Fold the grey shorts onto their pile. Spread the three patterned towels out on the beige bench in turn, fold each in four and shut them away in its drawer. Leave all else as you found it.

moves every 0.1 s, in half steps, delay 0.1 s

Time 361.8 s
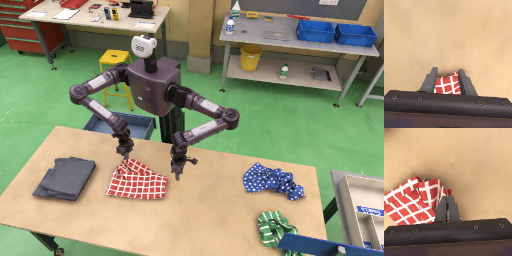C546 R399833504492599487549515586002e345729537 L488816458498600491465491407041e554734493

R499416479486500509500 L531494516
R501418478485500510500e520434494 L530494517
R502418477483500511500e531420493 L528494518e516500530
R506418475483502511500e537416495 L527494516497500499500e516490533
R506418475483502511500e540418501 L526494515496500500500e515492535
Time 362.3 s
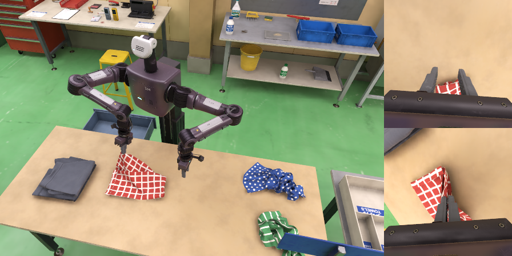C546 R400810497483595473547532582002e350709537 L496815462499600491465491407041e560735504

R507420477481500512500e540420508 L523494514e513494536
R506420475480500510500e546422513 L524494516497500499500e512492535
R507420474480502510500e549422519 L522494517496502500500e511492536
R507420474480502510500e551430520 L521494515e511492536
R508422476481500512500e546442521 L520494513496500500500e509492532
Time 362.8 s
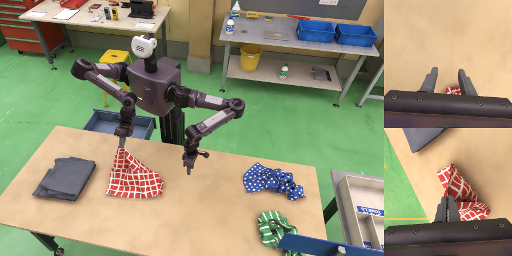C546 R402790490475587458544549575002e360692540 L502814465498599488464488407041e563734513

R510420475481500512500e549442526 L519496512e507492531
R509420473480502510500e547446530 L516496511498500501500e506490529
R507420474482502509500e544452532 L514496510497502502500e504488526
R506420475482502509500e548452538 L510496508496502500500e502488522
R506418475481500512500e547458537 L507496507e502488515
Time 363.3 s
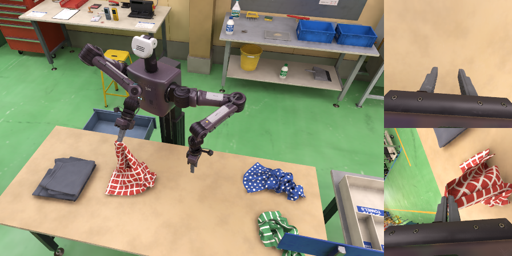C546 R404766481465574443539567564002e376673550 L507813467497599484464484408041e565731523

R504416476481500512500e534470528 L503496505497500499500e501490509
R504416476484500508500e520478525 L499498503e500494504
R502418477487500506500e516482525 L499500503e501496502
R502418477488500507500
R502416477488500507500
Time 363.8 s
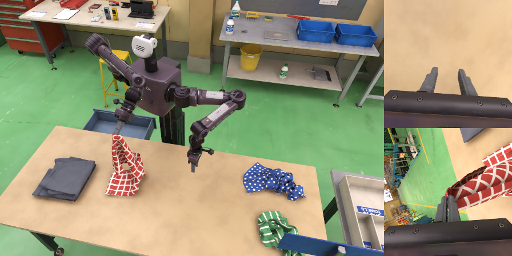C546 R406743474459563433532578554002e381666559 L508813467497599483464483408041e565729525

R502416477490500506500
R502414477489500505500
R501416478487500506500e523488521
R501416478488500507500
R502416480488500507500
